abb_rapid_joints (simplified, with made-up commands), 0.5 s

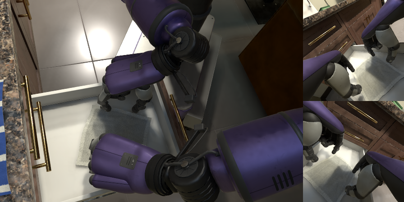R joints 12 -1 -46 100 -35 -114 106, 561 -115 553, 11 3 -99, 33 -94 1, 43, tips 27 34 217, 26 130 219, 11 76 130, -17 70 115, -38 68 104. L joints 78 9 -115 59 -41 35 109, 741 -76 574, -7 -8 -99, 1 100 -8, 44, tips 26 -34 217, 26 -131 219, 10 -76 130, -17 -71 115, -37 -69 104. Torso joints 416. Camera 915 -58 1373, -45 4 -89, -29 94 19
T_ROB_R: MoveAbsJ [11.7,-0.8,-46.0,99.7,-34.6,-113.8,106.0], v10, fine, tool0;
T_ROB_R: g_MoveTo 43.3;
T_ROB_R: Set_thumb [26.7,33.6,217.5];
T_ROB_R: Set_index [26.4,130.1,219.5];
T_ROB_R: Set_middle [10.8,76.2,130.2];
T_ROB_R: Set_ring [-17.2,70.2,115.4];
T_ROB_R: Set_little [-37.6,68.1,103.9];
T_ROB_L: MoveAbsJ [78.3,8.5,-114.8,59.0,-41.3,35.3,109.0], v10, fine, tool0;
T_ROB_L: g_MoveTo 43.5;
T_ROB_L: Set_thumb [26.0,-33.5,217.4];
T_ROB_L: Set_index [26.5,-130.8,219.4];
T_ROB_L: Set_middle [10.3,-75.7,129.9];
T_ROB_L: Set_ring [-17.2,-70.8,115.3];
T_ROB_L: Set_little [-37.1,-68.5,104.3];
Set_torso [416.3];

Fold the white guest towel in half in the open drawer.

T_ROB_R: MoveAbsJ [11.3,-1.0,-45.3,97.6,-33.9,-112.1,107.7], v50, fine, tool0;
T_ROB_R: g_MoveTo 43.6;
T_ROB_R: Set_thumb [26.6,33.9,217.4];
T_ROB_R: Set_index [25.8,130.2,219.5];
T_ROB_R: Set_middle [10.7,76.2,130.3];
T_ROB_R: Set_ring [-18.1,70.2,115.7];
T_ROB_R: Set_little [-37.2,68.0,103.8];
T_ROB_L: MoveAbsJ [76.5,2.9,-117.3,51.0,-42.9,36.6,109.6], v100, fine, tool0;
T_ROB_L: Set_thumb [26.1,-33.4,218.1];
T_ROB_L: Set_index [25.9,-129.6,219.4];
T_ROB_L: Set_middle [10.4,-75.9,130.5];
T_ROB_L: Set_ring [-17.3,-70.8,115.3];
T_ROB_L: Set_little [-36.5,-68.5,103.7];
